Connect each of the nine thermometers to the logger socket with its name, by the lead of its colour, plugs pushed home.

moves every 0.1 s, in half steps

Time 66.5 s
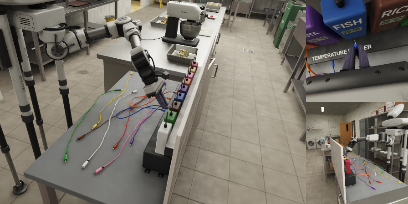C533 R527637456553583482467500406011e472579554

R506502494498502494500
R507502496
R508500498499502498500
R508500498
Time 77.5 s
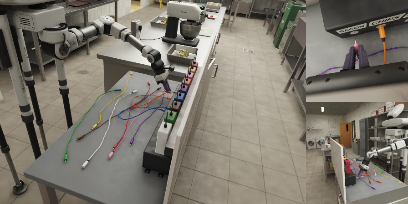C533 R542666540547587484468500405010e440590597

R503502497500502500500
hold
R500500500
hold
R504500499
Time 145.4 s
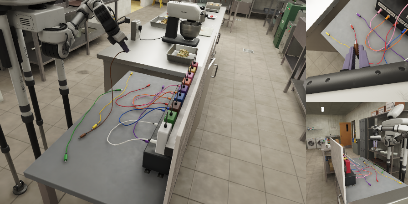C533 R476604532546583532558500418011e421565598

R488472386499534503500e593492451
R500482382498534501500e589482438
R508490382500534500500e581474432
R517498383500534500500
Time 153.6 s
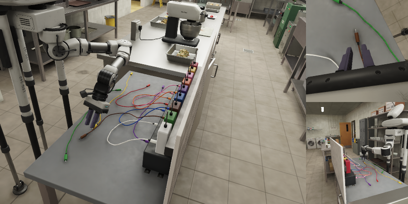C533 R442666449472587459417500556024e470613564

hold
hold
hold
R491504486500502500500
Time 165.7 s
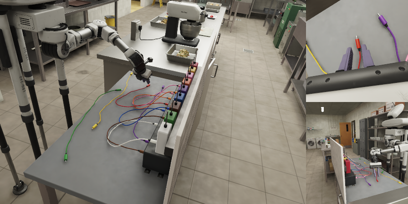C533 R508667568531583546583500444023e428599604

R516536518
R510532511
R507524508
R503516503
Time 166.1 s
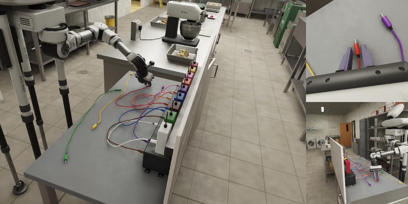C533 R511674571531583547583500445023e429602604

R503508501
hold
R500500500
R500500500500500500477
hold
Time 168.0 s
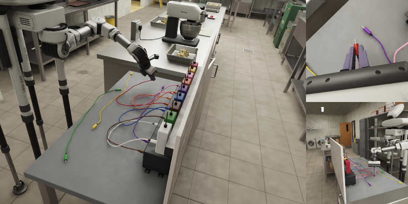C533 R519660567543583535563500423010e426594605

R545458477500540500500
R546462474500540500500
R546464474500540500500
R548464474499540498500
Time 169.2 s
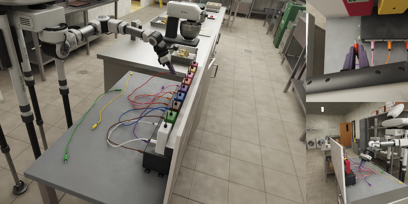C533 R548639551555583491485499401010e435590600

R548482474500536500500
R545490477500530500500
R539498483500520500500
R529500491
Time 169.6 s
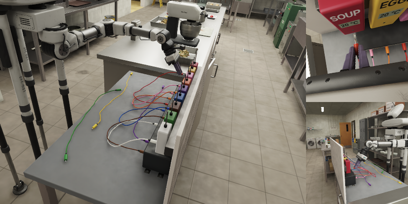C533 R557638546553583481467499405010e442593596

R515500495
hold
hold
hold
R506500500
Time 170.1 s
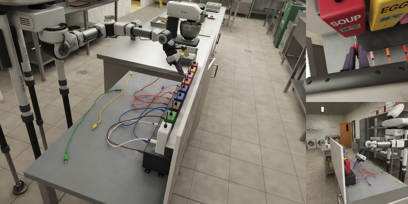C533 R558638546553583481468500405010e444593594

R512500498
R516502497
R513502496
R513500496
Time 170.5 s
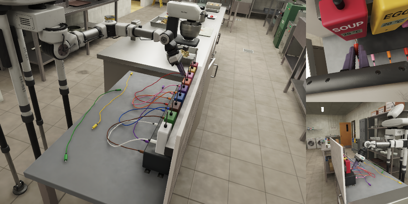C533 R561638545553583481467500405010e446594593

R513498496
R513500496
R517500494
R521502493
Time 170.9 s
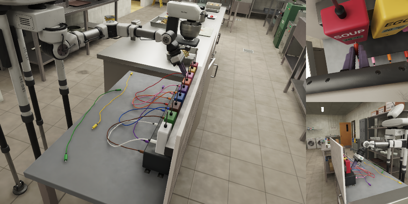C533 R564637545552583481467499405010e449594591

R521502493
hold
hold
R506502500
R503502501
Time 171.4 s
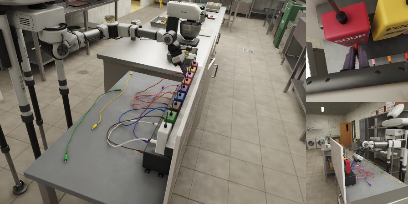C533 R565637544552583481467499405010e450594590

R501502502
R498502501502500499513
hold
R498500501500500500500
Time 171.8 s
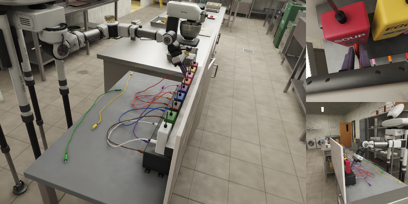C533 R565638544553583482467500405014e450594590

hold
hold
R496494501
R491486505500498500500
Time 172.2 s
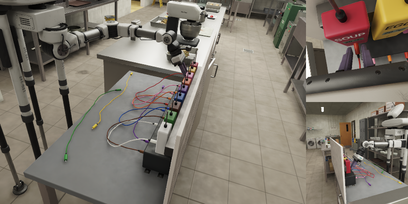C533 R564637544553583482467500405023e449594590

R484478509500490500500
R480476511501480502500
R478476511501472502500
R477478514501466504500
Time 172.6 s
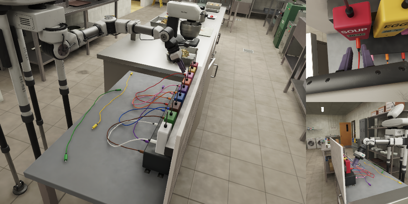C533 R560632547554583489482500402023e447589592

R474480517501462504500
R472482517501460504500
R471488520501458502500
R471490520499458503500
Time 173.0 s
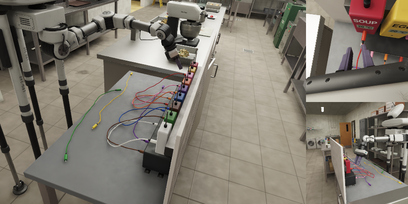C533 R555629550553585503506500400023e444581592

R469494522499458504500
R468498523499460504500
R468502523501460504500
R469504522499460503500
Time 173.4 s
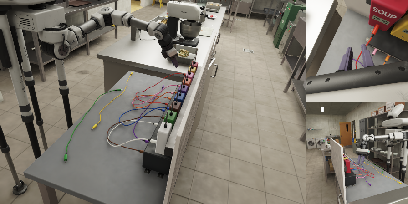C533 R549629554548586517534500406023e442576591

R471506520499460503500
R469510521499460503500
R469514521499460503500
R471516520499458503500
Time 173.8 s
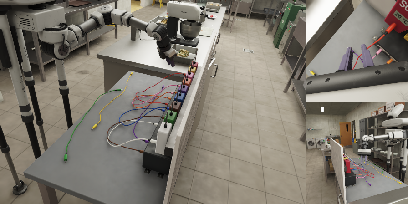C533 R542631559539587530561499421023e442574591

R473518519497458503500
R474520517497460503500
R476524516497460503500
R477526514499460503500
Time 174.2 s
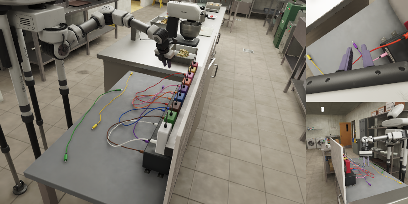C533 R537635562529588536579499439023e444574589

R481530512499460503500
R483532512497460503500
R488532508496464501500
R491532505498468501500
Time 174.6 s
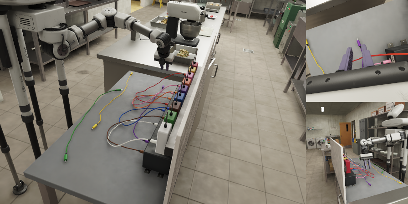C533 R534641565517590541593500462023e447577588

R494528502500478500500
R498522501500488500500
R501514502
R500506500498498501500
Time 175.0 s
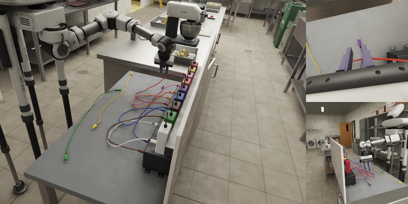C533 R533646565512590542596500473023e449579587

hold
R500500500500500500500
hold
R502506506
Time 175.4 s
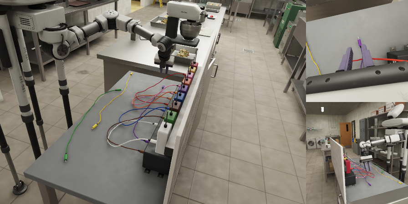C533 R533646565512590542596500473023e449579587

R504514513502500499500
R507536521506498498500
R510562524511498496500
R511580520516496497500
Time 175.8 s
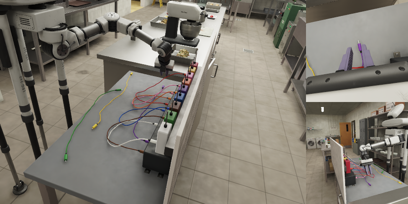C533 R535655569513587547597500474023e450582587

R508582512516496497500
R505572503511498496500
R502564499508500498500
R501552497506500498500
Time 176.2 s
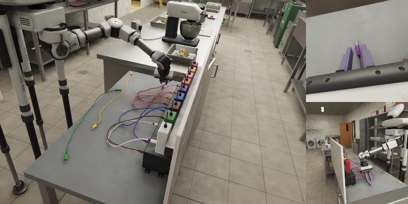C533 R536669570513583553597500476023e455590584

R499542498
R499530498
R500520500
R500512500
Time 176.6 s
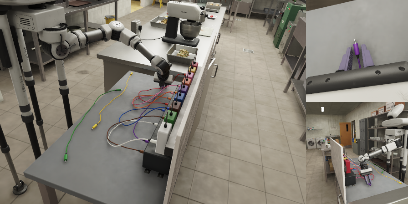C533 R536675570514583554597500476023e456593584

hold
hold
R500498500500500500477
hold
hold
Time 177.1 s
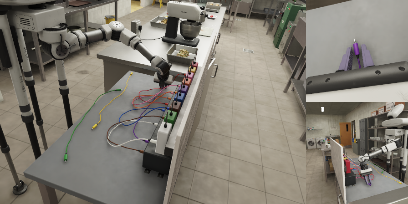C533 R536675570514583554597500476023e456594584

hold
hold
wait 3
R494490502
R489478504
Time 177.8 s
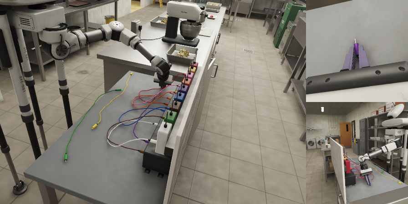C533 R536675570514583554597500476010e456593584

R475454506
R459436505
R443418506
R432410505
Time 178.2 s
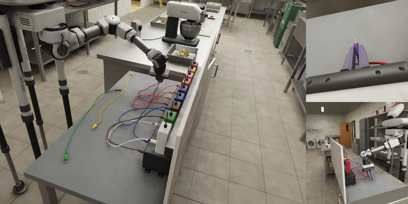C533 R528663571514583554597500476010e449585589

R427408502
R422410500
R418414495e433464532
R415416492e432474530
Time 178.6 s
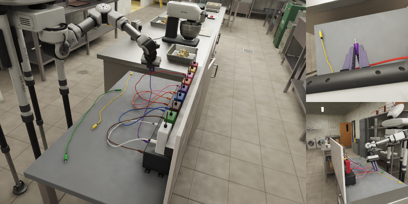C533 R513645571514583554597499475010e436573594

R414418488
R415420483e435472521
R415422477498506501500e437490525
R416426473498516501500e433490522
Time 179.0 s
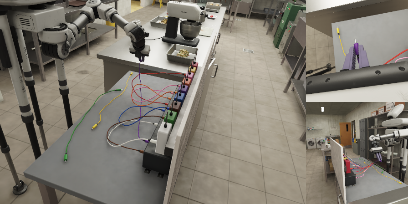C533 R498631568515583554597499475010e423569600

R419428465501526502500e435494521
R423432458501532502500e440496517
R431438449501536502500e450498514
R435442441499538503500e459490505
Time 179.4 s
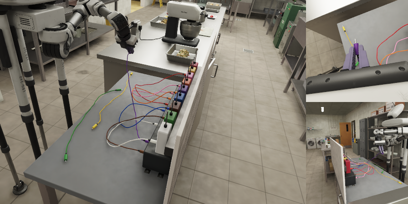C533 R480615560526583550589500455010e410567603

R441446429498538501500e477492501
R451450419498538501500
R460456410500538500500e534494489
R471462402501538502500e557490482
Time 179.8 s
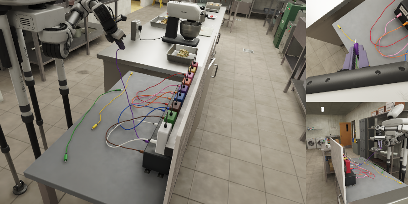C533 R470606547537583543576500435010e409565602

R483470394499540503500e579492472
R492476391499540503500e599496462
R504484389498538501500e602494452
R515492390498538501500e591484443
